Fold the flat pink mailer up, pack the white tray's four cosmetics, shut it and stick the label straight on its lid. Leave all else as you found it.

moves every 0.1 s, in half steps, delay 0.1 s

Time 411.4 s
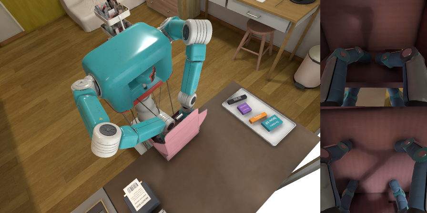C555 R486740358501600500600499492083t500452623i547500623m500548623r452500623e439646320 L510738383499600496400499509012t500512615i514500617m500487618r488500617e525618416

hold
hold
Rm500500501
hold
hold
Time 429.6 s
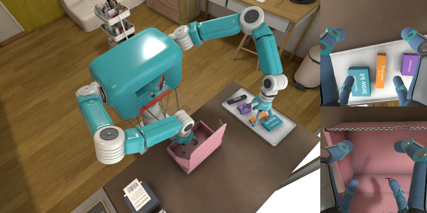C555 R499717344500600500599500489081t500453623i547500623m500547623r453500623e439634309 L596719374484597485406489533103t500558624i558500624m500442624r442500623e587636445

R397484462 L571502496513496485500e494514462
R402480448501502501500 L569502497513496485500
R407478439e387484483 L565500496513496485500
R424482435501502499500t500492500i508500500m500507500r492500500e393488491 L552500498511496488500
R449488436504502496500 L538500499508498491500
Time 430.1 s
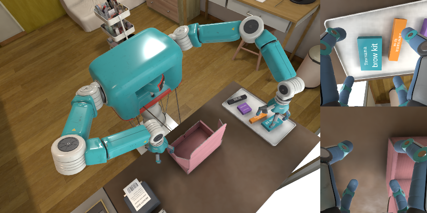C555 R475713333500600500599500488081t500453623i547500623m500547623r453500623e415630303 L613721373496600496404497528103t500558624i558500624m500442624r442500623e585639437

R487502443507502493500 L521498500505498494500
R530514449509500487500m500503500 L508498499
R550518462509500487500
R547514477509500490500
R529506488
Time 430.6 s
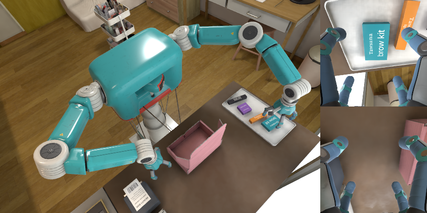C555 R476715317510599508599491487095t500445623i554500623m500554623r446500623e405635301 L619721373500600500404500527103t500558624i558500624m500442624r442500623e584642433

R511502497501500496500
hold
hold
hold
hold
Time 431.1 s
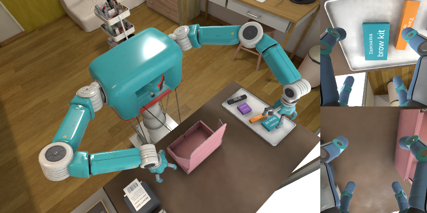C555 R479715316513599510598489486095t500445623i554500623m500554623r446500623e405636300 L619721373500600500404500527103t500558624i558500624m500442624r442500623e584642433

hold
L499498504
hold
hold
hold
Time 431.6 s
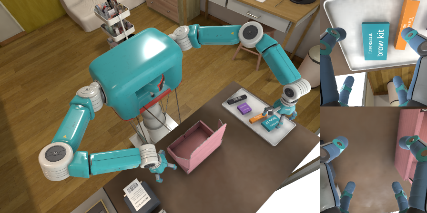C555 R479715316513599510598489486095t500445623i554500623m500554623r446500623e405636300 L619721373500600500404500527103t500558624i558500624m500442624r442500623e584642433

L500512503
L502528504
L506550505500498500500
L506562505
L504560504500498500500
